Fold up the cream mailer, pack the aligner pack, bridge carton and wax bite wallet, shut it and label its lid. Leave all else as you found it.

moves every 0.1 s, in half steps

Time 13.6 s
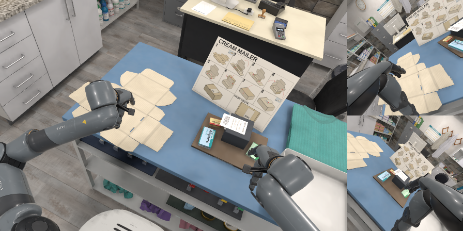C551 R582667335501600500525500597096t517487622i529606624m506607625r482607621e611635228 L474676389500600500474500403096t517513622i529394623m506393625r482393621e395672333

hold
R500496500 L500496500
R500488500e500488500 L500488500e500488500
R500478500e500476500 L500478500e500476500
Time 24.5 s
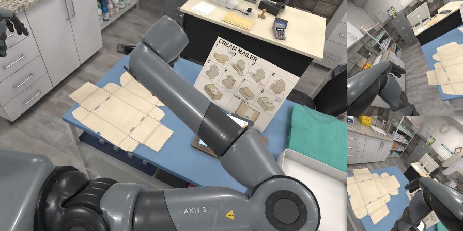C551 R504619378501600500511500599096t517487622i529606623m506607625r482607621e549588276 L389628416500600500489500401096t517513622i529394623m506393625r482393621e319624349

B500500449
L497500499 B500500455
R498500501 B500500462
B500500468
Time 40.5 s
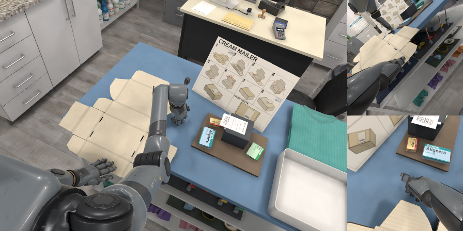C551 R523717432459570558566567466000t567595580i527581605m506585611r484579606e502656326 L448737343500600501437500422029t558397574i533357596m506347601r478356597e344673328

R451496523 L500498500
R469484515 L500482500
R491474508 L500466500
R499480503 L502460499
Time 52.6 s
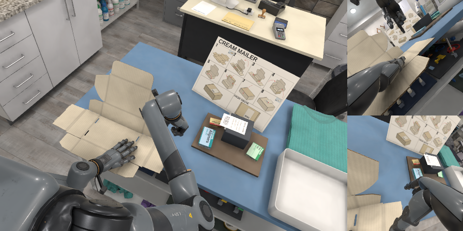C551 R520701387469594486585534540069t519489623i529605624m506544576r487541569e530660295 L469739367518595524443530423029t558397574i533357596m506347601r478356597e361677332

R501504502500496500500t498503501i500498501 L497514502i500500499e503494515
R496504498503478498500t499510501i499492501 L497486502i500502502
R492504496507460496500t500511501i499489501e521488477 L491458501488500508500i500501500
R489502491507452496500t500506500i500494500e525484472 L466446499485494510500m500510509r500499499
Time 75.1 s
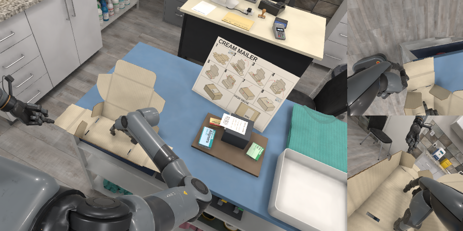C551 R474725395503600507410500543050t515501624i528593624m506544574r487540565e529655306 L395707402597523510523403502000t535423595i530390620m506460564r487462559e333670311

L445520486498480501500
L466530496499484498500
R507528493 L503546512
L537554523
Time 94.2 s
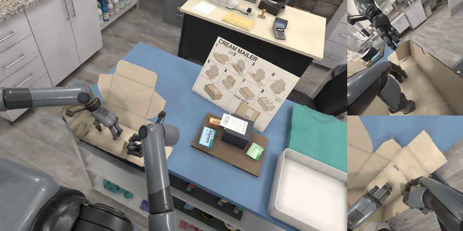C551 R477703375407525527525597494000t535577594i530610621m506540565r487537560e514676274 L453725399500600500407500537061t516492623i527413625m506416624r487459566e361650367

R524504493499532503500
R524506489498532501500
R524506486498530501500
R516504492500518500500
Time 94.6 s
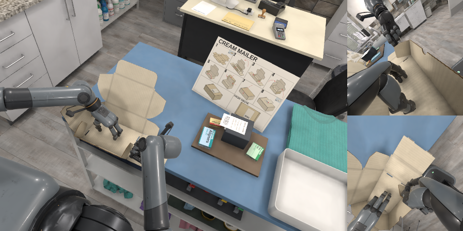C551 R482704372415525547522597488000t535577594i529610621m506540565r487537560e510677263 L453725399500600500407500537061t516492623i527413625m506415624r487459566e361650367

R506504501500506500500
hold
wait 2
R502502503
hold
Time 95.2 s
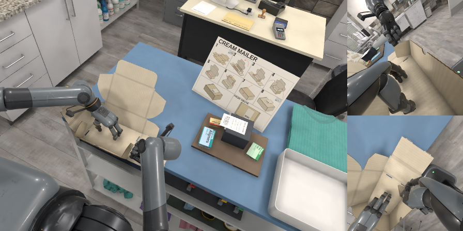C551 R482704372416525548522597489000t535577594i529610621m506540565r487537560e509678262 L453725399500600500407500537061t516492623i527413625m506416624r487459566e361650367

hold
hold
R534508518500504500500
R567514532500508500500
R581516540498510501500
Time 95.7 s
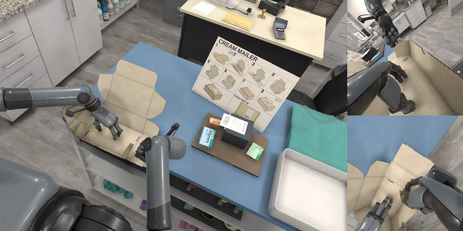C551 R489705375417525551522597488000t535577594i529610621m506540565r487537560e511677264 L453725399500600500407500537061t516491623i527412625m506415624r487459566e361650367

R579514544498510501500
R567510554500510500500
R556508563500510500500
R548506573500512500500
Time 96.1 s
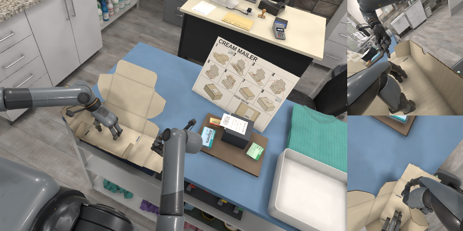C551 R502707384421524556520597487000t535577594i529610621m506540565r487537560e515676274 L453725399500600500407500537061t516492623i527413625m506415624r487459566e360650367

R539506577499510498500
R516512571
R488522561500498500500
R459534551500492500500
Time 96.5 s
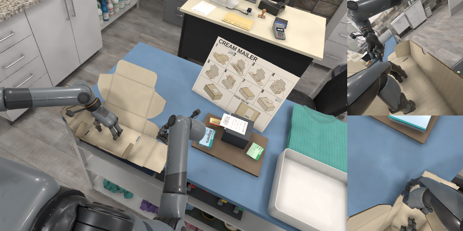C551 R507709401423524559520597486000t535577594i529610621m506540565r487537560e515673288 L453725399500600500407500537061t516492623i527413625m506416624r487459566e360650367

R448536537499490498500
R465512502
R474492464497496502500t500498504
R472484451496492505500 Li500499500
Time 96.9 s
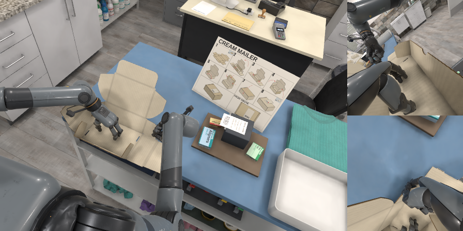C551 R503711403421526556523597488000t536579590i529610621m506540565r487537560e514674289 L453725399500600500407500537062t517493623i527414625m506416624r487459566e361650367

R466480455497488507500t499498504
R457478468499486506500t499498505
R451476480499486503500t499497506
R447480492499486503500t500500502
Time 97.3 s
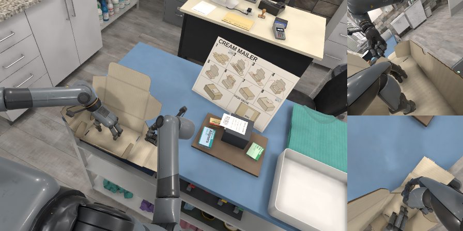C551 R493705393416525547523597489000t535577595i530612620m506540565r487537560e514675284 L453725399500600500407499537062t516492623i527413625m506416624r487459566e361650367

R445486503499488503500t500501499e497500509
R444496518497492499500 L494526502
R446502531497496495500
R459510536496498493500i500497501
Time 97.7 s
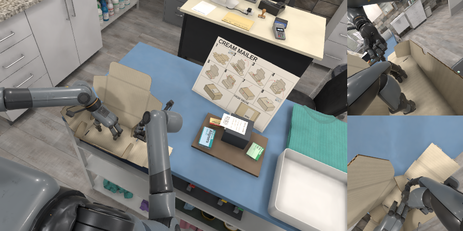C551 R481703395413527541525596489000t535577595i530611620m506540565r487537560e512675288 L453725399500600501407499537062t516492623i527413625m506415624r487459566e361650367

R474516536497500495500
R481520537498500497500i500498501
R484518534498500497500
R491512523
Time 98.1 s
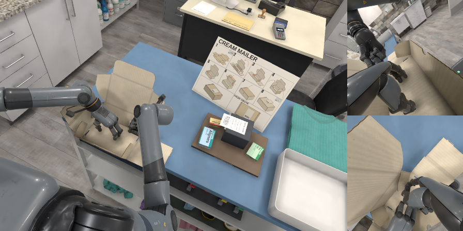C551 R476706402414531540528595487000t535577595i529609621m506540565r487537560e509674296 L453725399500600501407499537062t516492623i527413625m506415624r487459566e361650367

R498506511
Ri500501500
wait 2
Ri500502499
hold
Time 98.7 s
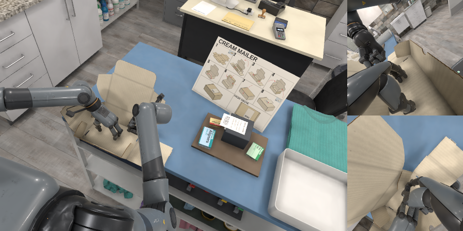C551 R475706403414531541528595487000t535577595i529609621m506540565r487537560e509674296 L453725399500600501407499537062t516492623i527413625m506415624r487459566e361650367

R502504506
L494526502
hold
Ri500501499
hold
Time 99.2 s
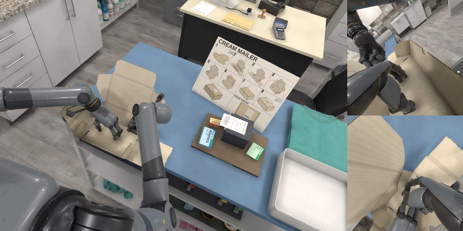C551 R475706403414531541528595487000t535577595i530610621m506540565r487537560e509674297 L453725399500600501407499537062t516492623i527413625m506415624r487459566e361650367

hold
hold
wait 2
R504502502i500500501
R515494483501500502500
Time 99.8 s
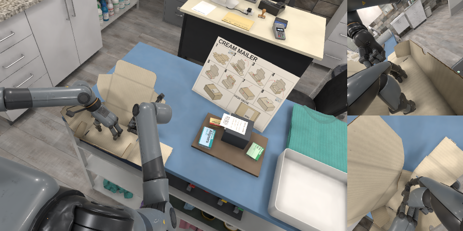C551 R475706403414531541528595487000t535577595i530610620m506540565r487537560e509674296 L453725399500600501407499537062t516492623i527413625m506415624r487459566e361650367

R529486464503500505500
R540484459503500508500i500501500
R549490465504500509500i500502499
R554500476503502508500i500499500
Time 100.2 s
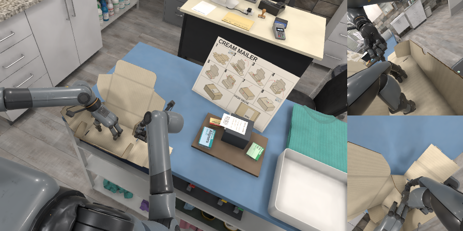C551 R485703394413525542523597490000t535577595i530611621m506540565r487537560e512675287 L453725399500600501407499537062t516492623i527413625m506415624r487459566e361650367

R556508482504504502500i500499500
R541510468522498493500
R526508449542490484500
R520508439549488480500
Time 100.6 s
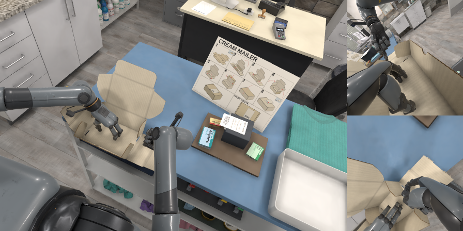C551 R492704384413522544530595512000t535577595i530610621m506540565r487537560e513676273 L453725399499600501407499537062t517492623i527413625m506415624r487459566e361650367

R521510441551488479500
R515510454552486480500
R511506466550486481500
R506504477550486481500
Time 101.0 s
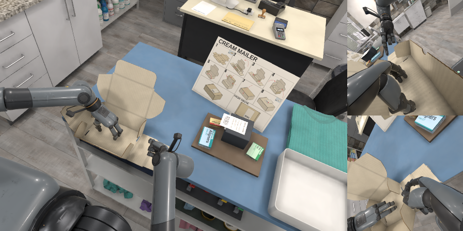C551 R495704374412520543540580545000t535577595i530610621m506540565r487537560e510676253 L453725399500600501407499537062t516492623i527413625m506415624r487459566e361650367

R503500486552486480500
R499496498552486480500
R497494509549486480500
R495494515549486480500
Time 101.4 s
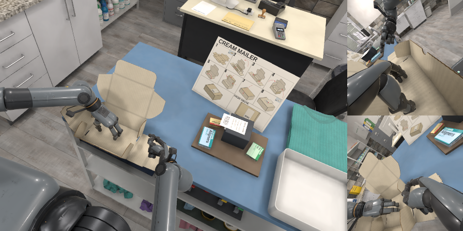C551 R494703373410517539543545579000t535577595i530610621m506540565r487537560e507675247 L453725399500600501407499537062t516492623i527413625m506415624r487459566e361650367

R495492518552486480500
R499492520552486480500
R499494524552486480500
R502494528551486479500
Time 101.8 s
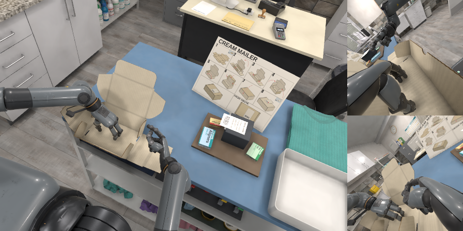C551 R493701376408516536538509592000t535577595i530610621m506540565r487537560e505677252 L453725399500600501407499537062t516492623i527413625m506415624r487459566e361650367

R502492528547486481500
R500496519530490487500
hold
hold
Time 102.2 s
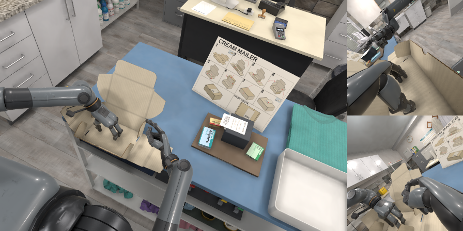C551 R493700379407517534531484594000t535577595i530610621m506540565r487537560e502680259 L453725399499600501407499537062t516492623i527413625m506415624r487459566e361650367

hold
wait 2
Rt500492510i500503498m500500505
Rt497464528i501510494m500509527r500500516
Rt489418528i502515490m500539548r499521545
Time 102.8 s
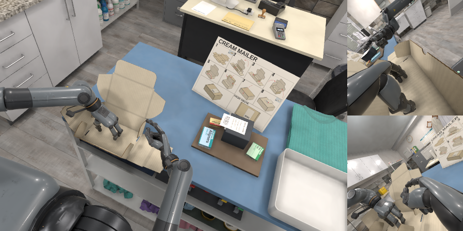C551 R493700379407517534531485594000t535567607i530614619m506540574r487536563e502680259 L453725399500600501407499537062t516492623i527413625m506415624r487459566e361650367

Rt484402505i502515489m500574540r495567551
Rt486428489i501510491m500582513r493586528
Rt491459480r494571499
Rt496483488
